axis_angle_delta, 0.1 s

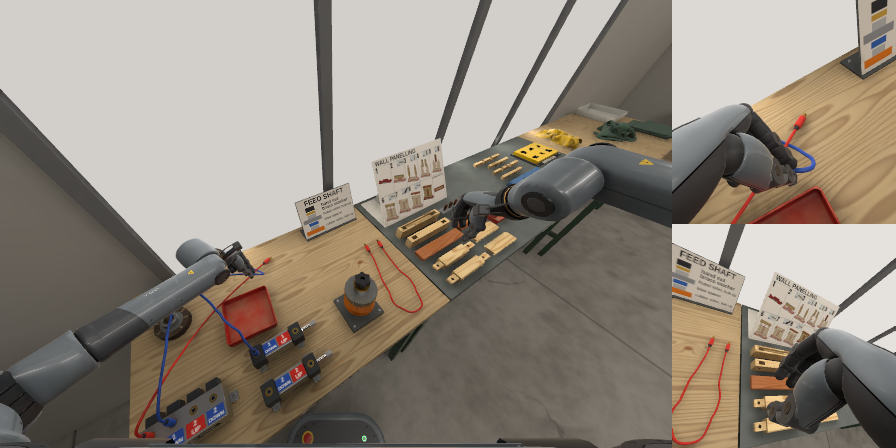R 503 -308 351, 0 0 -100, 100 0 0, 27, tips 17 25 124, 25 68 124, 6 69 125, -15 69 121. L 549 293 88, -12 -43 -89, -89 -36 29, 0, tips 15 -36 125, 24 -50 125, 6 -45 63, -14 -43 56. Base. Camera 131 1 748, 70 0 -71, 0 -100 0

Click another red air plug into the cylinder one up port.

right position: 0.0 -0.1 0.0; thumb: 0.0 0.0 -0.1; index: 0.0 0.0 0.0; middle: 0.0 0.0 0.0; ring: 0.0 0.0 0.0
left position: 0.0 -2.8 0.4; rotation: -0.05 0.01 1.00 1.6; gripper: 0.0; thumb: 0.3 -2.1 -0.7; index: -0.1 1.5 -0.7; middle: 0.0 0.0 0.0; ring: 0.0 0.1 0.1
base: 0.0 0.0 0.0
